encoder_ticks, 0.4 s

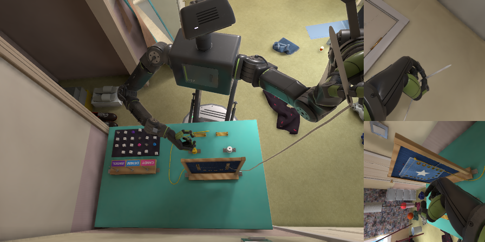R joints 32 41 -50 119 95 -39 70, 347 39 251, -47 88 3, 77 42 -48, 5, tips 18 32 106, 18 62 108, 6 43 74, -10 40 66, -21 39 59. L joints 121 41 -36 71 49 -52 71, 477 317 970, 79 -60 13, -37 -63 -68, 0, tips 17 -38 106, 20 -52 107, 7 -45 63, -11 -42 56, -22 -42 51. Torso joints 437. Base. Camera 642 204 1206, -35 -25 -91, -30 94 -14
2412,2514,1476,3396,3133,1602,2845,5,18,32,106,18,62,108,6,43,74,-10,40,66,-21,39,59,3429,2514,1643,2855,2608,1458,2857,0,17,-38,106,20,-52,107,7,-45,63,-11,-42,56,-22,-42,51,437,0,0,2048

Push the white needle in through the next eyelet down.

2421,2472,1464,3381,3080,1616,2696,5,17,32,106,18,61,108,6,44,74,-10,40,66,-21,39,59,3321,2599,1666,2977,2748,1417,2805,0,18,-45,102,21,-43,101,7,-45,63,-11,-43,56,-21,-41,52,437,0,0,2048
